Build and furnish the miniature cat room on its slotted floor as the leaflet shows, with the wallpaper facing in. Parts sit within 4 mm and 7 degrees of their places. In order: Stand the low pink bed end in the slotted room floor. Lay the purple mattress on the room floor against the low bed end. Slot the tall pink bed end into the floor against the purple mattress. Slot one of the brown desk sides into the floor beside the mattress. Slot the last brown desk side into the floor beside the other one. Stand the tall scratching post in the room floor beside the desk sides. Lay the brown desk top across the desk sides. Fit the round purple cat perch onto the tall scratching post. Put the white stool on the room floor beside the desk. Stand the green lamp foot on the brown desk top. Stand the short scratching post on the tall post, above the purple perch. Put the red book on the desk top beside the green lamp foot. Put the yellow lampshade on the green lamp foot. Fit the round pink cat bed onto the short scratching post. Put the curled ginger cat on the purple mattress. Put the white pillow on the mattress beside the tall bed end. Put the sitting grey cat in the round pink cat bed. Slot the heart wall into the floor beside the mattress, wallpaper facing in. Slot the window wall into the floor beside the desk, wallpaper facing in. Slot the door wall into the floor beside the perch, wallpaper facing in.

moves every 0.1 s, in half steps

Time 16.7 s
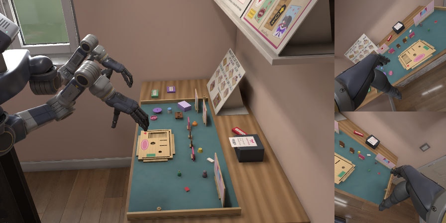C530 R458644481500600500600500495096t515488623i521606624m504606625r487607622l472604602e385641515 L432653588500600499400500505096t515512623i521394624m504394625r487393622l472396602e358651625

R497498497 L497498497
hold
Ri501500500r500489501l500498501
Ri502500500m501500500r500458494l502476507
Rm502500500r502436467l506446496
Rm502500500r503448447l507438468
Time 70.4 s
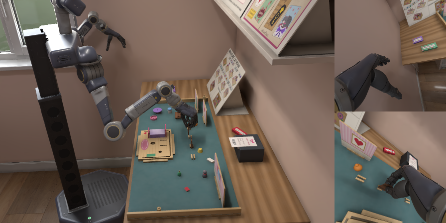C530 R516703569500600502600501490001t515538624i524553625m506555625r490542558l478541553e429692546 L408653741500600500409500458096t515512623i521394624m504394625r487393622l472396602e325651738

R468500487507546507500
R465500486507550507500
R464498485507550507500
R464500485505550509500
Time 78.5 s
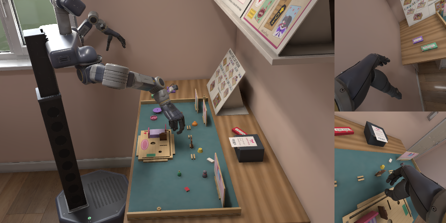C530 R503700556501600498573498431017t514531624i523563626m506563625r490540566l479539560e443612519 L408653741500600500409500458096t515512623i521394624m504394625r487393622l472396602e325651739

R537500487501448499500
R537502487503448500500
R537502487501448501500
R536502485501448501500
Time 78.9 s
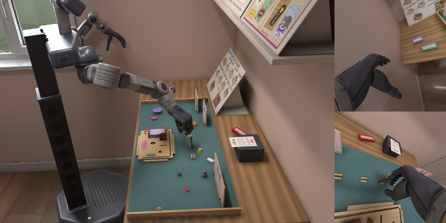C530 R511701553500600499594500465017t514531624i523563626m506563625r490540566l479539560e436610515 L408652740500600500409500458096t515512623i521394624m504394625r487393622l472396602e325651739

R534502487503450500500e485500493
R530500488501458499500e488514490
R523498492501470499500e490516490
R513498493501480499500
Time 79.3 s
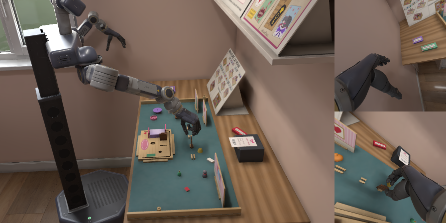C530 R518701551500600500600500495017t514531624i523563626m506563625r490540566l479539560e434612514 L408652740500600500409500458096t515512623i521394624m504394625r487393622l472396602e325651739

R506500497500488500500
R501500499
hold
hold
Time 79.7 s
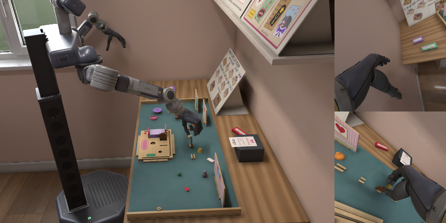C530 R519701551500600500600500501017t514531624i523563626m506563625r490540566l479539560e434612514 L408653741500600500409500458096t515512623i521394624m504394625r487393622l472396602e325651739

hold
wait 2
R497510500501498499500
R497522500501496499500
R499530499
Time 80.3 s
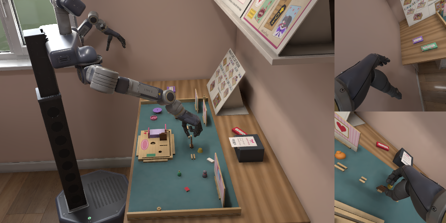C530 R519704551500600501600500502017t514531624i523563626m506563625r490540566l479539560e434614513 L408653741500600500409500458096t515512623i521394624m504394625r487393622l472396602e325651739

R499532499500498500500
R499528499
R497520500
R497510500
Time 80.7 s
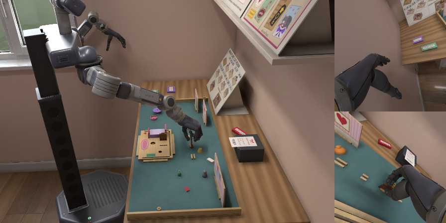C530 R519710551500600501600500503017t514531624i523563626m506563625r490540566l479539560e435619513 L408653740500600500409500458096t515512623i521394624m504394625r487393622l472396602e325651739

hold
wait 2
Rt501505500i500493500m501495500
hold
Rt500505500i500493499m500495500
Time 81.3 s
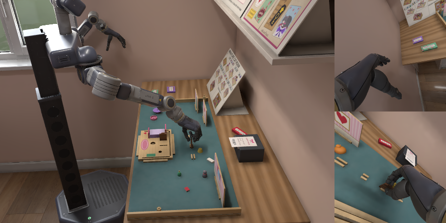C530 R519710550500600501600500503010t515534624i524559626m507559625r490540566l479539560e435620513 L408653740500600500409500458096t515512623i521394624m504394625r487393622l472396602e325651739

Rt500505500i500493499m500495500
Rt500504500i500494500m500495500
Rt500505500i500496500m500495500
Rt500502499i499498499m500499499
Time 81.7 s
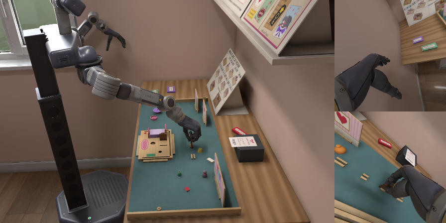C530 R519710550500600501600500503002t515537625i524554626m507554626r490540566l479539560e435619513 L408653740500600500409500458096t515512623i521394624m504394625r487393622l472396602e325651739

Rt501507497i499497498m500498498r500500499l500500499
Rt501509497i499496498r500500497l500500497
Ri499495498m499497499
R500494500r500500497
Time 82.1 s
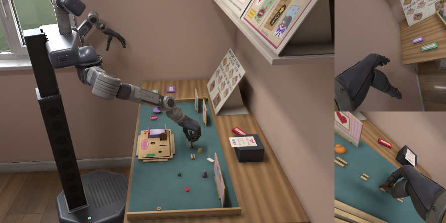C530 R519710550500600500600500503001t515538624i524554626m507555625r490540563l479539557e435620513 L408653740500600500409500458096t515512623i521394624m504394625r487393622l472396602e325651739

R500488500r500500497l500500498
R497478500l501500498e503478506
R497472500r500500497l501501498
R497470500l500501498
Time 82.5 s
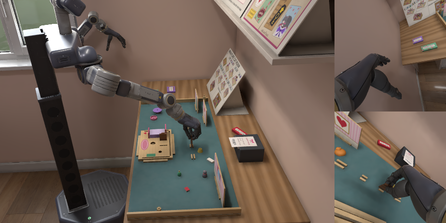C530 R519706550500600500600500503001t515538625i524554626m506555625r490540560l479540555e435616513 L408652740500600500409500458096t515512623i521394624m504394625r487393622l472396602e325651738

R497474500
R499482499r500501498l500501498
hold
hold
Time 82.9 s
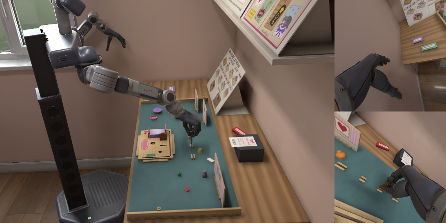C530 R519703550500600500600500503001t515538625i524554626m506555625r490541558l479541552e434613513 L408653740500600500409500458096t515512623i521394624m504394625r487393622l472396602e325651738

Rr499501499
R499498501
R496498501500504500500
R492498500501510501500
R483500497504520502500
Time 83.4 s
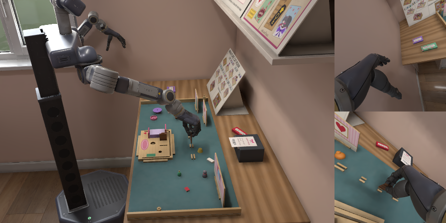C530 R518703551500600501600500499001t515538625i524554626m506555625r490542557l479541552e434613513 L408653740500600500409500458096t515512623i521394624m504394625r487393622l472396602e325651738

R475500497506532503500
R470500495507542504500e494504497
R465500495507548507500e500502500
R463500496508550509500e499500499
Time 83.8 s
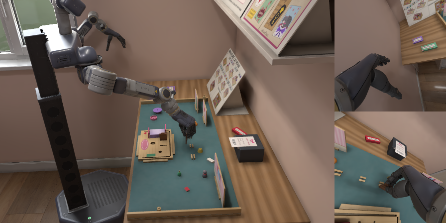C530 R512703550497600506595504470001t515538625i524554626m506555625r490542557l479541552e432614512 L408652740500600500409500458096t515512623i521394624m504394625r487393622l472396602e325651739

R463500496508550509500e506502503
R465500495507550510500e510502504
R465498495505550511500e510496504
R463500496507550513500e511496506
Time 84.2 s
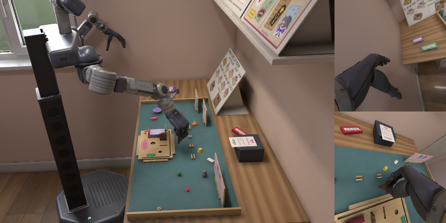C530 R505703549494599514577513437001t515538625i524554626m506555625r490542557l479541552e433614513 L408653740500600500409500458096t515512623i521394624m504394625r487393622l472396602e325651738

R463500496505550514500
R463500496505548514500
R465500495504548516500
R465500495504550516500e515500507
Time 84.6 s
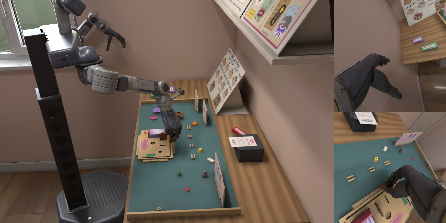C530 R497703548490597520547523415001t515538625i524554626m506555625r490542557l479541552e435615513 L408653741500600500409500458096t515512623i521394624m504394625r487393622l472396602e325651739

R465500495505548517500e515502507
R465500495504546518500e514504506
R466502496502544517500e510502504
R470502495503538514500
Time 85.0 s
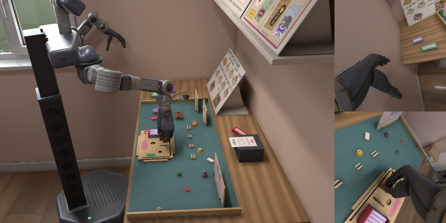C530 R490703548487595527515529405001t515538625i524554626m506555625r490542557l479541552e437615515 L408653741500600500409500458096t515512623i521394624m504394625r487393622l472396602e325651738

R477500497501528513500
R484498498500518508500
R492500500501510504500
R496500498
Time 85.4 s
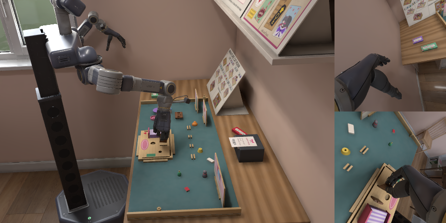C530 R486703548485594530494530405001t515538625i524554626m506555625r490542557l479541552e438616515 L408653741500600500409500458096t515512623i521394624m504394625r487393622l472396602e325651739

hold
R499498499
hold
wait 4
R499506499499502501500
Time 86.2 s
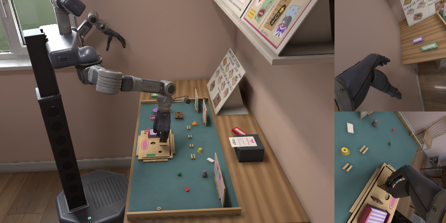C530 R486703548485594531494530405001t515538625i524554626m506555625r490542557l479541552e438616515 L408653740500600500409500458096t515512623i521394624m504394625r487393622l472396602e325651739

R500512500
R500514500
R499512499
R497508500
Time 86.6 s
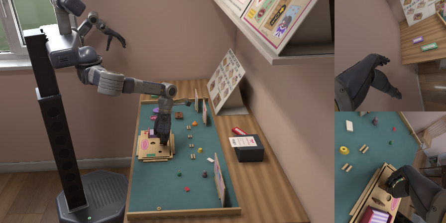C530 R486706547485594530493529405001t515538625i524554626m506555625r490542557l479541552e439618515 L408653741500600500409500458096t515512623i521394624m504394625r487393622l472396602e325651739

R497504500
R497502497
R499502496
R499500496497500500500
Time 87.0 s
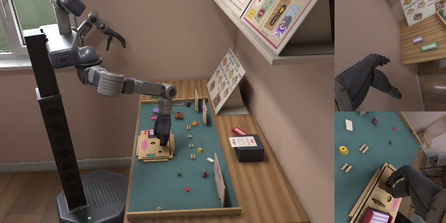C530 R486707547485594530493529405001t515538625i524554626m506555625r490542557l479541552e439618515 L408653741500600500409500458096t515512623i521394624m504394625r487393622l472396602e325651739

R499498499492500500500
R500498506484498501500
R500498511480496500500
R500498514477496499500t500507498m500496498r500501500
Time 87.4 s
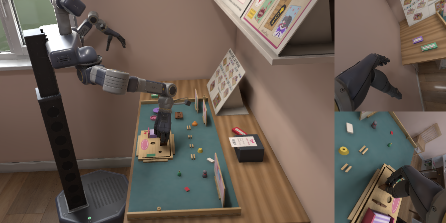C530 R486707548484597518494518402001t515538625i524554626m506555626r490542557l479541552e444618518 L408653741500600500409500458096t515512623i521394624m504394625r487393622l472396602e325651739

R501498513477498499500
R503498511482498498500e536494529
R500500508485498495500
R496502507487498493500
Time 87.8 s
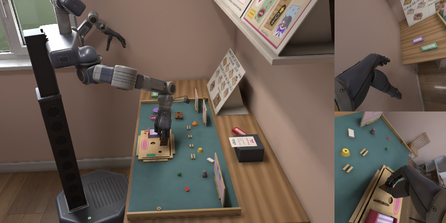C530 R487707550486599504496504400001t514538625i524554626m506555625r490542557l479541552e451616524 L408653741500600500409500458096t515512623i521394624m504394625r487393622l472396602e325651739

R494504506490498493500
R491506503493500490500
R489506503495500486500
R489506503499500487500
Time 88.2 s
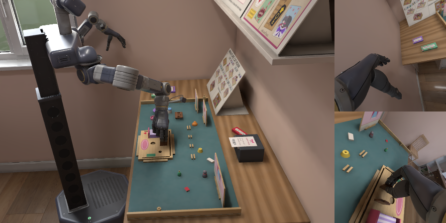C530 R485708551495600499497499400001t514538625i524553626m506555625r490542557l479541552e452617525 L408653741500600500409500458096t515512623i521394624m504394625r487393622l472396602e325651739

R492506500502500490500
R494504500500500494500
hold
hold
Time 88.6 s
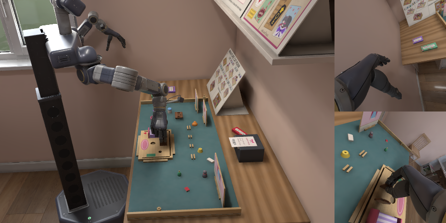C530 R485709551498600500497500400001t514538625i524553625m506555625r490542557l479541552e451617524 L408653741500600500409500458096t515512623i521394624m504394625r487393622l472396602e325651739

R499500499
hold
Rt502508497
Rt501506498i499496499m500497499
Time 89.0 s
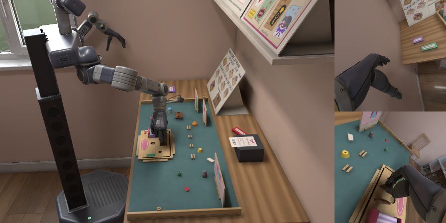C530 R485709551498600500497500400001t514538624i524553625m506555625r490542557l479541552e451618524 L408653741500600500409500458096t515512623i521394624m504394625r487393622l472396602e325651739

Rt500502500i500499500m500499500
Rt500499500i500501500m500501500
Rt500498500i500502500m500502500
Rt500497500i500504500m500504500
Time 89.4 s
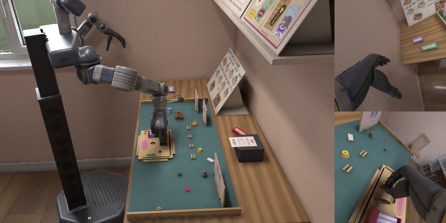C530 R485709551498600500497500400005t514536625i524555626m506556625r490542557l479541552e451617524 L408653741500600500409500458096t515512623i521394624m504394625r487393622l472396602e325651739

Rt500496500i500505500m500505500
Rt500489500i500513500m500512500r500498503l500498502
Rm500510500r500497504l501498503
Rt501493500r500499506l500499506
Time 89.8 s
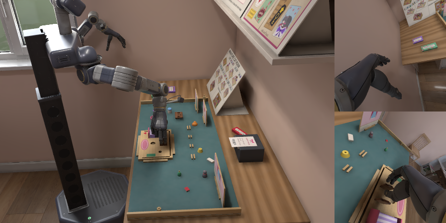C530 R485709551498600500497500400026t514526625i524567626m506567625r490540561l479539555e451618524 L408653741500600500409500458096t515512623i521394624m504394625r487393622l472396602e325651739

Rr500500505l500500504
Rl500500503
Rr500500502
R499496499l500500501
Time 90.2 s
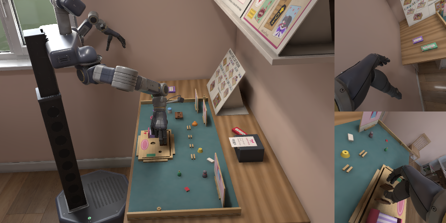C530 R485709551498600500497500400029t515525625i524568626m506568625r490540565l479539559e451618524 L408653741500600500409500458096t515512623i521394624m504394625r487393622l472396602e325651739

R499486499r500500501
R497474500
R500462503500498500500l501500501
R505456511500494500500
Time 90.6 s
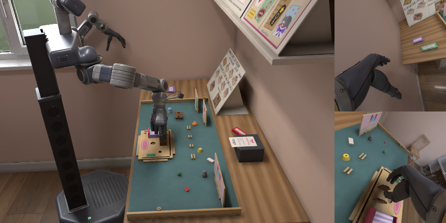C530 R485703551498600500498500400029t515525625i524568626m506568625r490540566l479539559e450615523 L408653740500600500409500458096t515512623i521394624m504394625r487393622l472396602e325651739

R518460530503484500500
R531470553504476502500e521506516
R539480567504468502500
R541488572504466499500
